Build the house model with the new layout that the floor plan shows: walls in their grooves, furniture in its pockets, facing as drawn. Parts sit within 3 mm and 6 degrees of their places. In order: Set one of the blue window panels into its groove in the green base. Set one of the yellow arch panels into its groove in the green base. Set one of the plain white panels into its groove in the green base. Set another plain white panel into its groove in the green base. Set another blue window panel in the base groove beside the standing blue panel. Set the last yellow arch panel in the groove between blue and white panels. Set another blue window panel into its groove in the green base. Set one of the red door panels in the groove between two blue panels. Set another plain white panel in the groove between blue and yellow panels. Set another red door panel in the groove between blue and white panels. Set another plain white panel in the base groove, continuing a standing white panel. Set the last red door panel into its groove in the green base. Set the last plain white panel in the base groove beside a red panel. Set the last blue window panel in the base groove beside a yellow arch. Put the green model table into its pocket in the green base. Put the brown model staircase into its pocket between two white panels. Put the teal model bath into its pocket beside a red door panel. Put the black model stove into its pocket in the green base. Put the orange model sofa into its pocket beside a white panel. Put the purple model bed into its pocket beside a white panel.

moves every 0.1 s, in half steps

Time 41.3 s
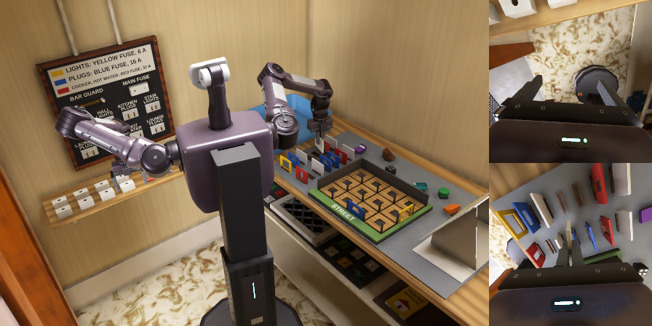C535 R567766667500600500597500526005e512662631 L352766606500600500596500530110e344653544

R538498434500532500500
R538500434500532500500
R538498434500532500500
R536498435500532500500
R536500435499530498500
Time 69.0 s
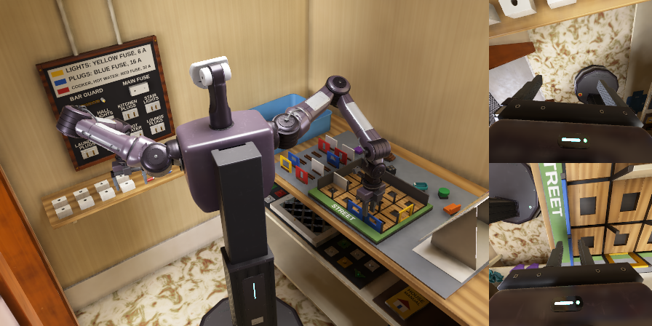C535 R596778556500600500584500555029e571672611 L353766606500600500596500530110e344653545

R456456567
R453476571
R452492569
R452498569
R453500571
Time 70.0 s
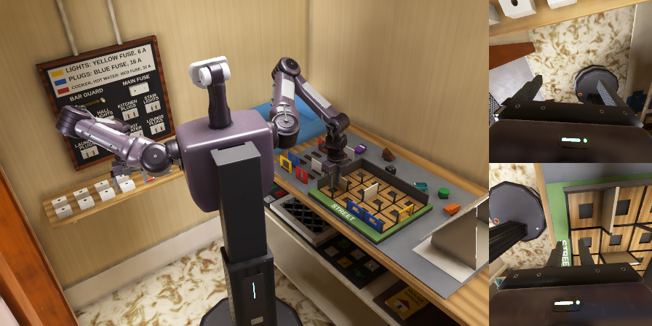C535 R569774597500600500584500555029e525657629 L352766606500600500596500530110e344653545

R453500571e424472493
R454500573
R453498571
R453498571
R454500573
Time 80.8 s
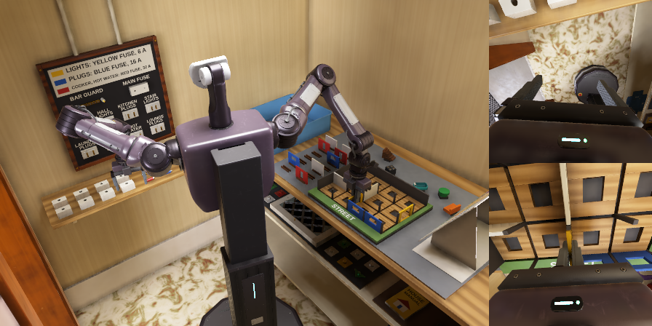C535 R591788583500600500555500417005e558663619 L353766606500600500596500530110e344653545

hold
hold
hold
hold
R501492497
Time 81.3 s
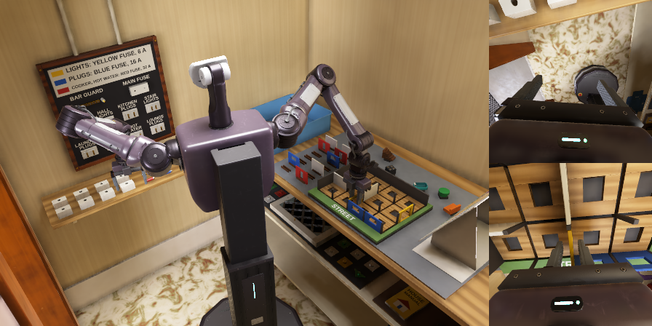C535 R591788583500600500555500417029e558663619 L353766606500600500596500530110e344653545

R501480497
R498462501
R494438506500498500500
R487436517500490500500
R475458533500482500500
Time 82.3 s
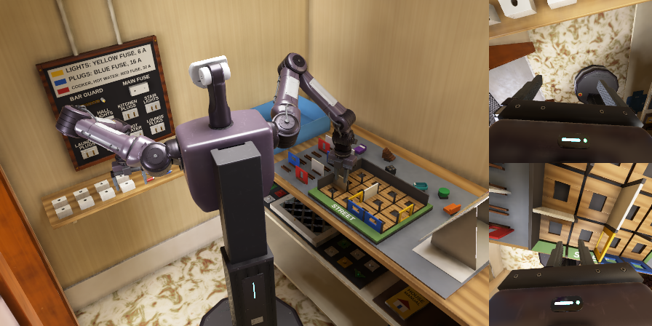C535 R578774604500600500581500442029e531653626 L352766606500600500596500530110e344653545

R457498566501464502500
R458498568501466502500
R457500566500466500500
R457500566500466500500
R457498566500466500500
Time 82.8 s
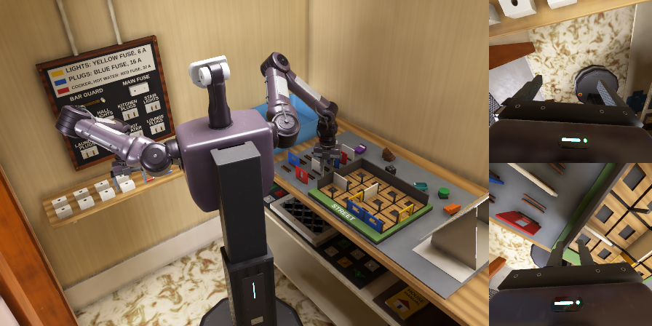C535 R566774623500600499596500472029e515651627 L352766606500600500596500530110e344653545

R457498566500464500500
R458500568503464501500
R458500568503466501500
R457498566500466500500e466504494
R457498566500464500500e472504495
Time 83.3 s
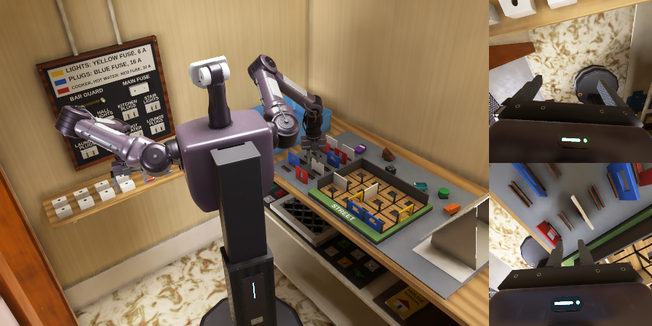C535 R553774642500600500600500507029e503652626 L352766606500600500596500530110e344653544

R457498566500466500500
R457502566500466500500
R460508567501466502500
R460524567501466502500e481542511
R460546567500464500500e478570517
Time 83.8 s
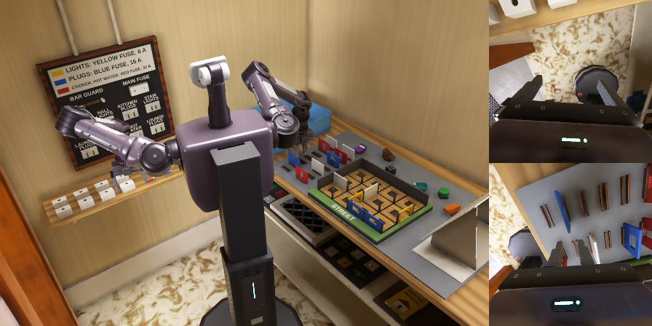C535 R541778662500600499592500539029e496658626 L352766606500600500596500530110e344653544

R463560560500468500500e478584517
R469562550503474501500e490578515
R480550533503482501500e496560509
R490530515e496542505
R497512502500498500500e499524503
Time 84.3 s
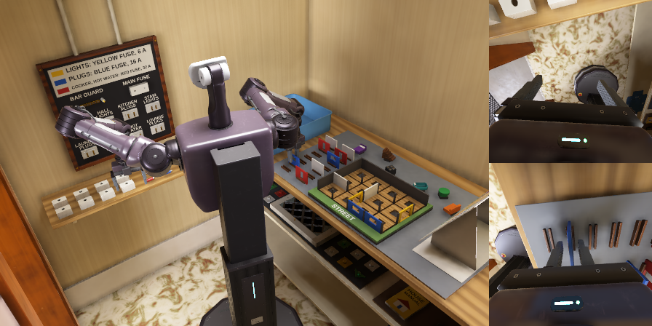C535 R535791672500600500584500555029e492675630 L352766606500600500596500530110e344653544

Re501510502
R502500499
hold
hold
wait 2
R503498498
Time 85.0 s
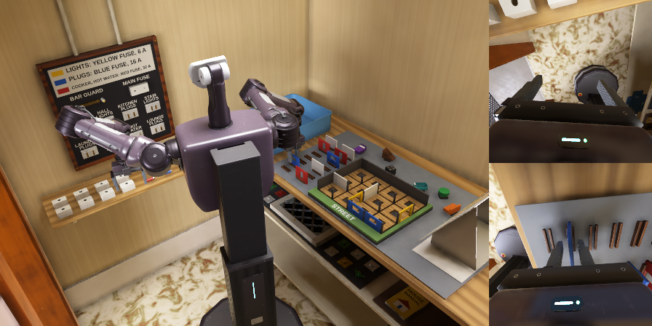C535 R535791672500600500583500555029e492676630 L352766606500600500596500530110e344653544

hold
hold
hold
R502498499501500502471
hold
R501500497500500500500
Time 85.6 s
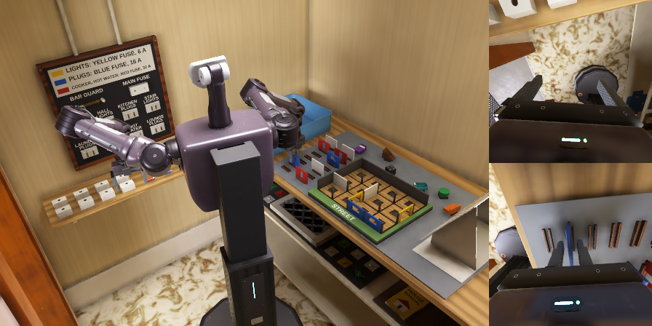C535 R535791672500600500583500555018e493676630 L352766606500600500596500530110e344653544

R501500497
hold
hold
R502496496
R502490496
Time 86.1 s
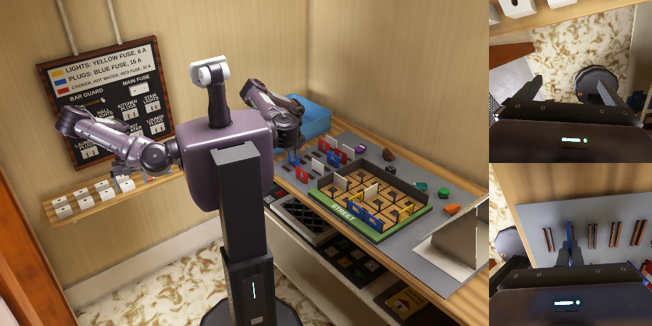C535 R535791672500600500583500555005e493676630 L352766606500600500596500530110e344653544

R504474491
R509454479
R516438463
R522428446
R526428434
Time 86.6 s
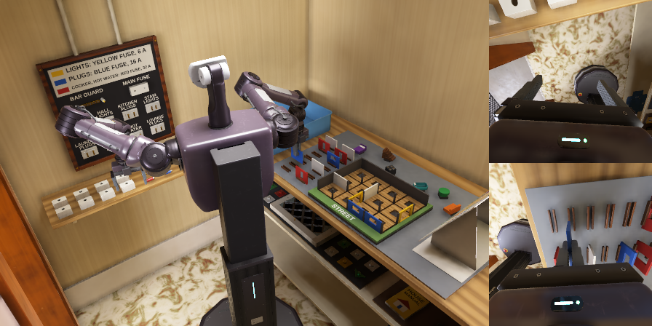C535 R539775662500600500583500555005e488668627 L352766606500600500596500530110e344653544

R530434427
R533450425e495468487
R533472425e500480493
R533488425e504494500
R532496428e505502504
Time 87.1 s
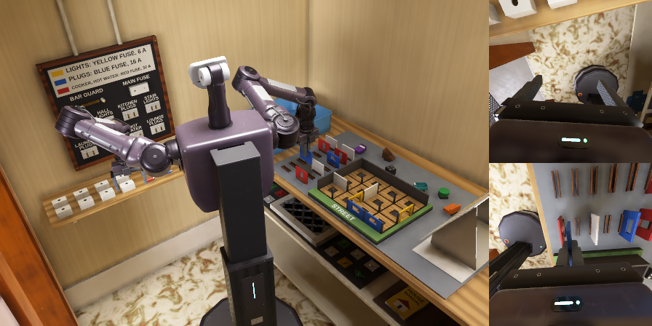C535 R548766642500600500583500555005e486660623 L352766606500600500596500530110e344653544

R533500425e511504507
R533500425e512504509
R531498426497500499500e517506509
R531498426496500498500e517508509
R531500426495500496500e519510510
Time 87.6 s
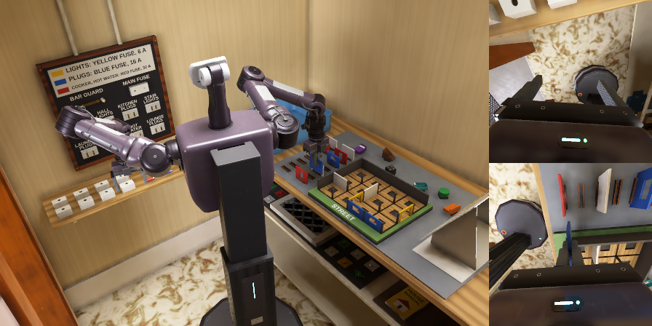C535 R556766622501600499583500555005e491662626 L352766606500600500596500530110e344653544

R531500426494500497500
R529498430494500497500
R527498438494500497500
R520500454494500497500
R513500471495500496500
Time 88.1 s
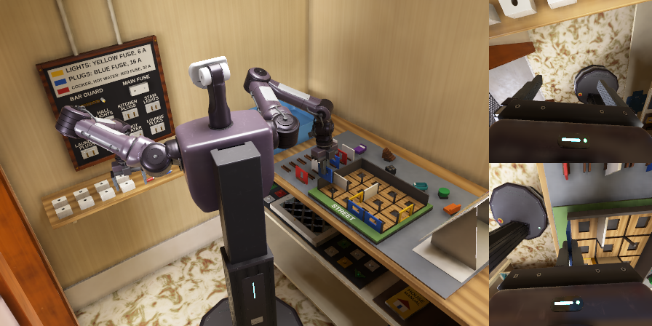C535 R563766606504600493583500555005e497665629 L352766606500600500596500530110e344653544

R507502484496500498500
R501508495
R501512497499500498500
R502512499
R502510499
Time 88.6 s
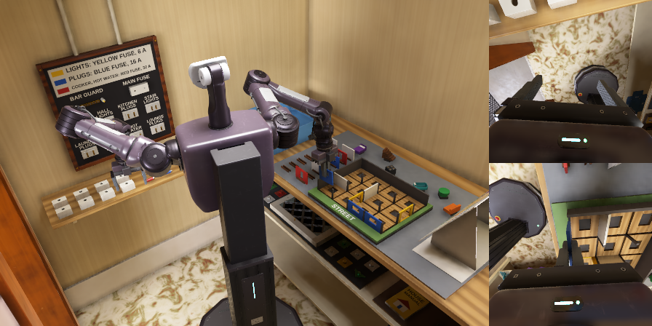C535 R563768605506599491583500555005e496667629 L352766606500600500596500530110e344653544

hold
R501502497
hold
hold
hold
R500508500
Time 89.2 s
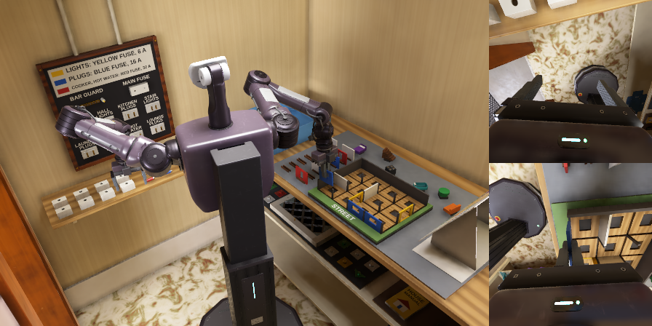C535 R563769605506599491583500555005e496668630 L352766606500600500596500530110e344653544

R498516504
R498512504
R499506503501500502500
R503524498507500505500
R506548494515500510500
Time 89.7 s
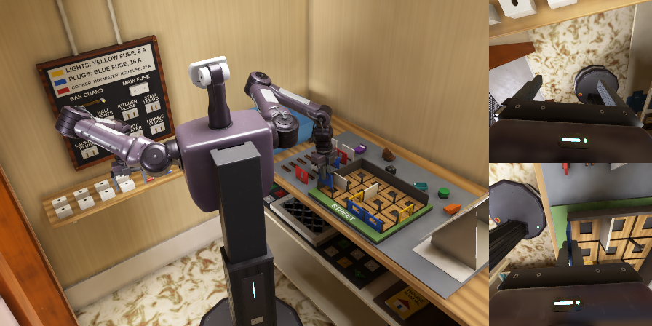C535 R563773606504600493583500555005e499670631 L352766606500600500596500530110e344653544

R506562494514500508500
R505560497507500505500e538534510
R502538499e516520504
R501512497e503506501
R498500497
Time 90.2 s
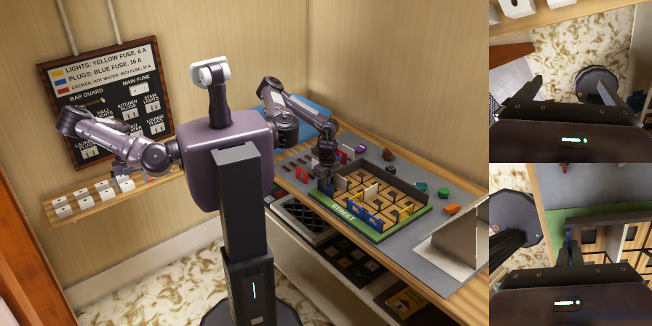C535 R564785605500600500583500555005e509677634 L352766606500600500596500530110e344653544

R495500496
R494500494
R494500494
hold
R497502495
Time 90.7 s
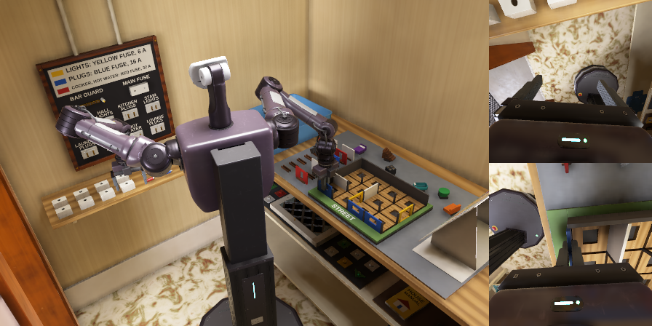C535 R563785605501600501583499555005e508677633 L353766606500600500596500530110e344653544

R501508497
R504516500
hold
hold
hold
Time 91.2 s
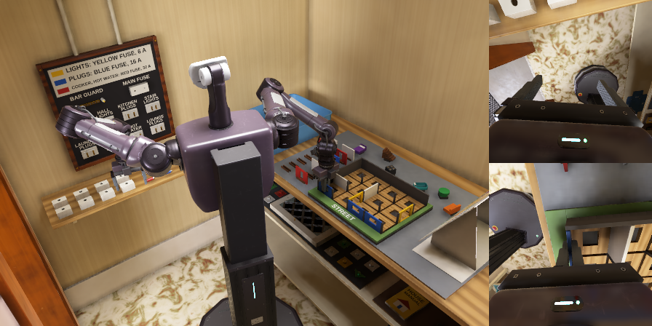C535 R563788605500600500583500555005e509679634 L352766606500600500596500530110e344653544

hold
hold
hold
hold
hold
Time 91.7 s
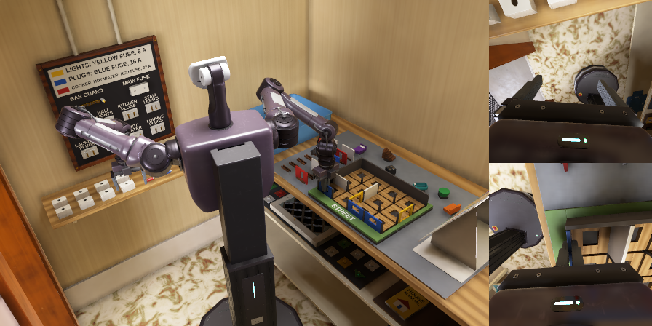C535 R563788605500600500583500555005e509678634 L352766606500600500596500530110e344653544

R502500499500500500524
hold
hold
hold
hold
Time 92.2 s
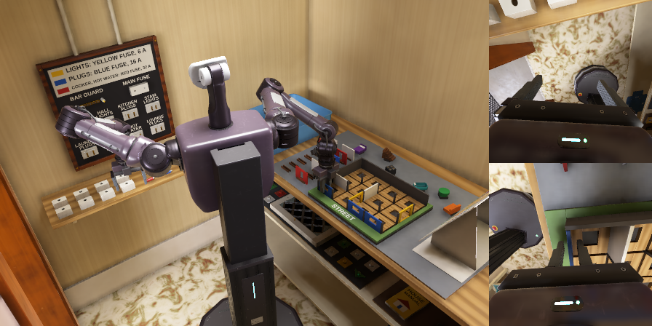C535 R563788605500600500583500555029e509679634 L352766606500600500596500530110e344653544

hold
hold
R499492498
R497480502
R488458519
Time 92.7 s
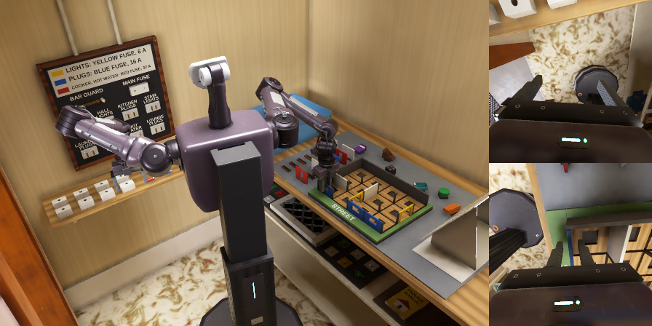C535 R563786605500600500583500555029e508677633 L352766606500600500596500530110e344653544

R475434540
R461438560
R452462576
R447488584
R446510587e448490477
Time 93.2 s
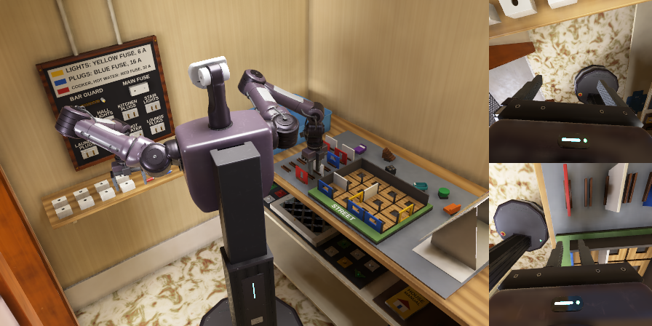C535 R552774623500600500583500555029e490666627 L352766605500600500596500530110e344653544

R452534581e465508488
R458558571e483528498
R470570548
R484570525
R496554509
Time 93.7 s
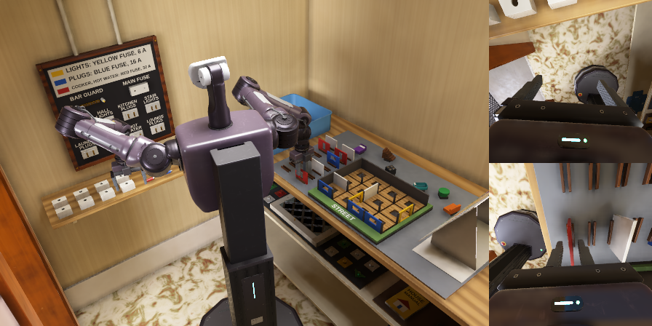C535 R541789640500600499583500555029e486673626 L352766606500600500596500530110e344653544

R500530500
R502512499
hold
hold
R501498497500500500471
hold
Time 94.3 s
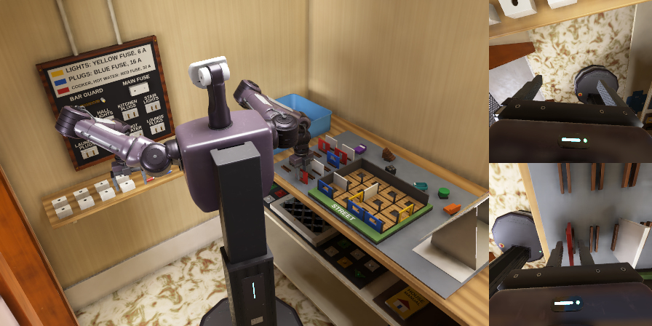C535 R541793640500600500583500555029e486676627 L352766606500600500596500530110e344653544

hold
hold
hold
hold
hold
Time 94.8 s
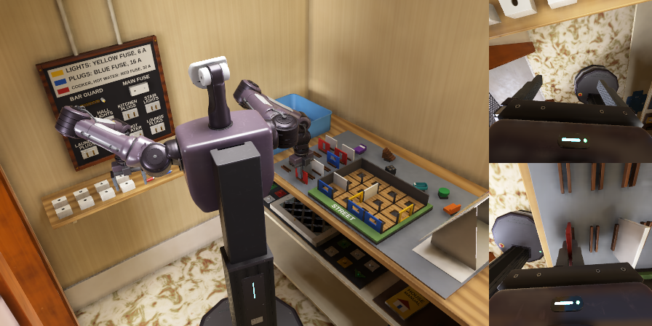C535 R541793640500600500583500555005e486676627 L352766606500600500596500530110e344653544

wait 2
R503496498
R503490498
R506474490
R513454479
R523436464
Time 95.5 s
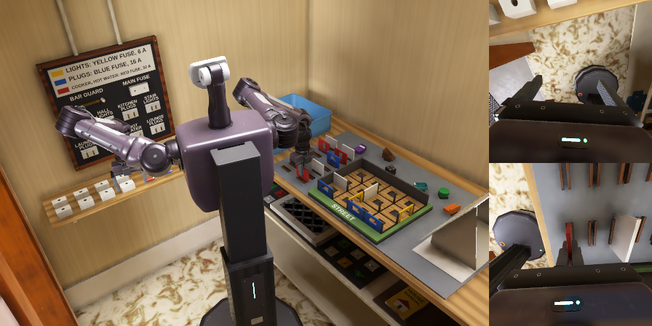C535 R543788638500600500583500555005e486672626 L352766606500600500596500530110e344653544

R534428450e511456496
R539430440
R543436434
R544452433
R543474431
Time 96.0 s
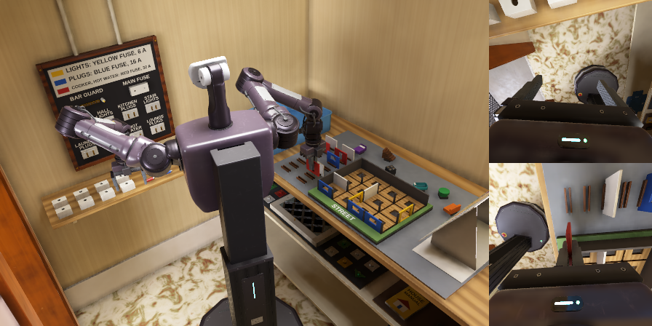C535 R553770622500600500583500555005e490663626 L352766605500600500596500530110e344653544

R544490433
R544498433
R545498430496500498500
R543498431e556510514
R544498433496500498500
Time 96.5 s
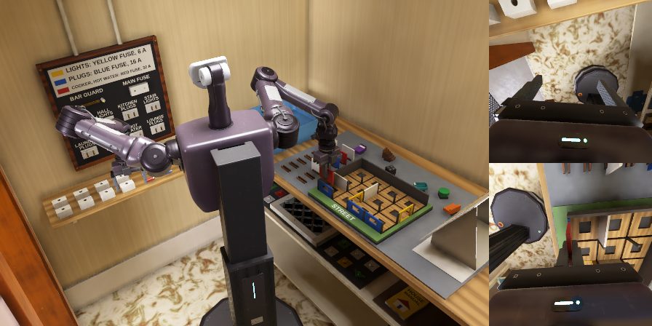C535 R565768603501600499583500555005e506665631 L352766606500600500596500530110e344653544

R544500433494500497500
R540500438493500495500
R535498445494500494500
R524498458495500496500
R516500475496500498500
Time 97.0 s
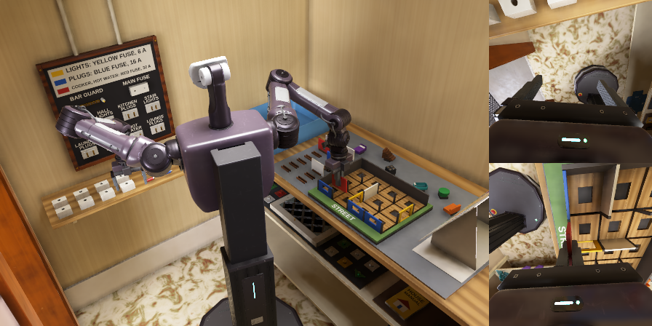C535 R575768588504600493583500555005e519670633 L352766606500600500596500530110e344653544

R508504486496500498500
R501508495
R499510498
R500512500
R502510499500500500500
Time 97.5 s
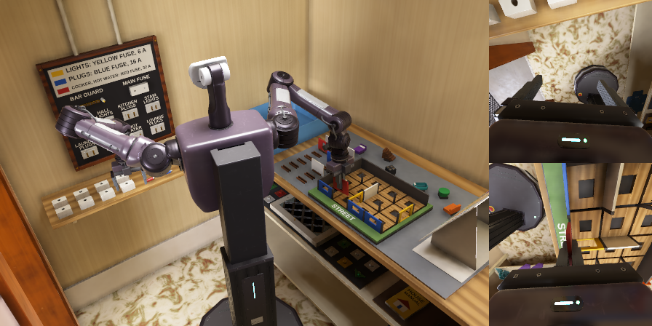C535 R576771586506599492583500555005e520672633 L352766606500600500596500530110e344653544

hold
R501502497
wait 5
R499500498
hold
hold
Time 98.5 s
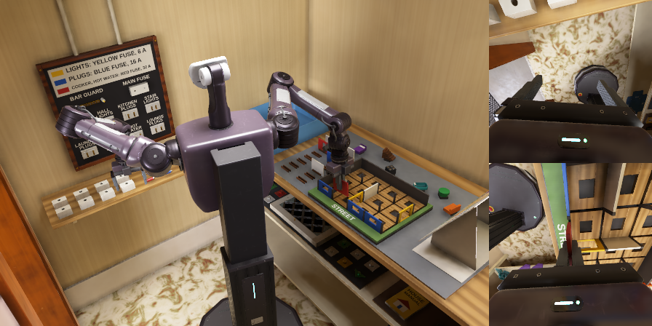C535 R576772586506599491583500555005e520673634 L352766606500600500596500530110e344653544

hold
R500508500
R498514501
R497510502
R497508502
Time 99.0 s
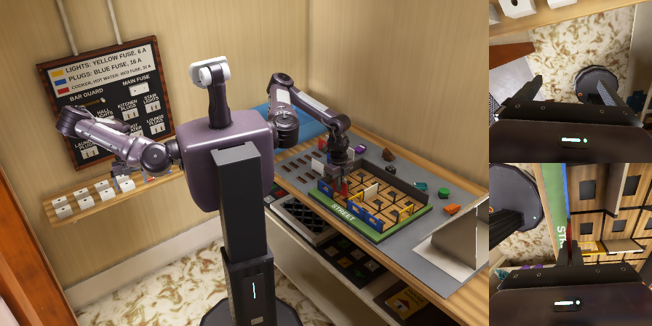C535 R575774587506599491583500555005e519674634 L352766606500600500596500530110e344653544

R501526497507500505500
R502548496515500510500
R503562498515500510500
R504560500
R502536499503500501500
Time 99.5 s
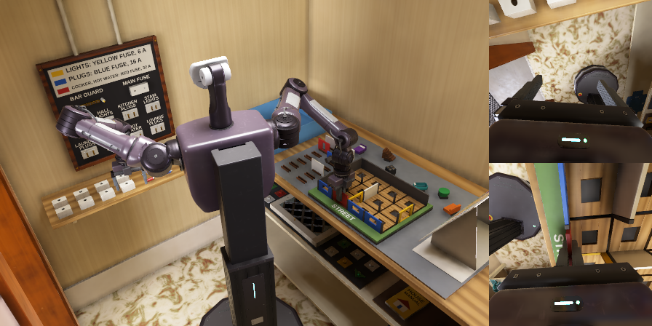C535 R576788587500600500583500555005e533680633 L353766606500600500596500530110e344653544

R499510498
R497502495
R494502494
R494502494
R494500494
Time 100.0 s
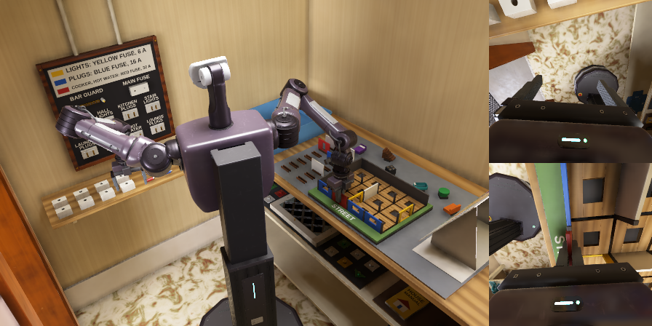C535 R575788586500600501583499555005e533681633 L353766606500600500596500530110e344653544

R494500494
R495502496
R501508497
R503514501
R505510501
